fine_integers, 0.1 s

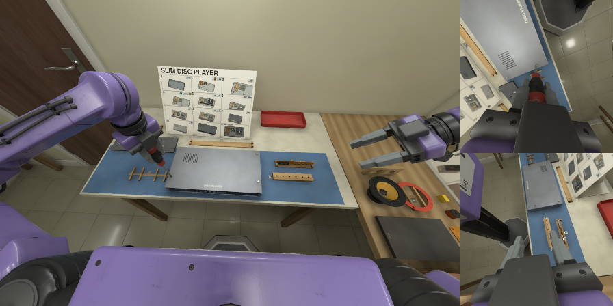R 361 -332 258, 2 71 -71, 100 -3 0, 55. L 373 241 204, 1 0 -100, -81 58 -1, 30. Base. Head 2 55. Camera 121 2 591, 57 2 -82, 4 -100 0
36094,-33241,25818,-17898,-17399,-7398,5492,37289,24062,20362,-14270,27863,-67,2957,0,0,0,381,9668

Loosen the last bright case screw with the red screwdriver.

36161,-33235,25804,-17903,-17394,-7387,5492,37514,23866,20054,-23658,20660,-60,0,-1,-5,3,379,9667
